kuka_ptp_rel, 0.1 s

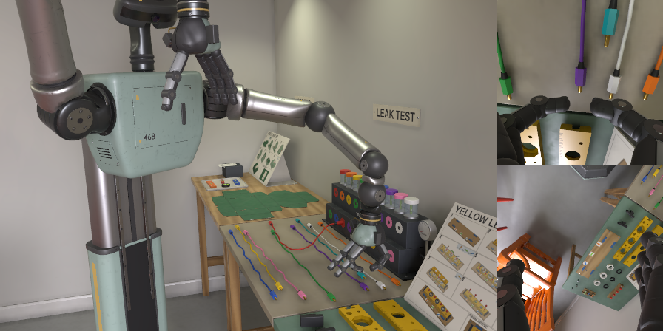R joints 160 22 -130 101 -77 60 62, 457 -165 586, 0 0 -100, 0 100 0, 126, tips 0 -75 145, 23 74 147, 0 74 147, -23 74 147. L joints 75 51 -101 78 -66 -1 -7, 534 375 58, -3 -5 -100, 56 83 -6, 20, tips 0 20 129, 23 -103 129, 0 -18 130, -23 -103 129. Torso joints 842. Base. Camera 1112 -753 628, -66 73 -20, 75 66 -4

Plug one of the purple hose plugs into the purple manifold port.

L: PTP_REL {A1 -0.94, A2 0.32, A3 0.02, A4 0.26, A5 1.06, A6 -0.57, A7 0.30}
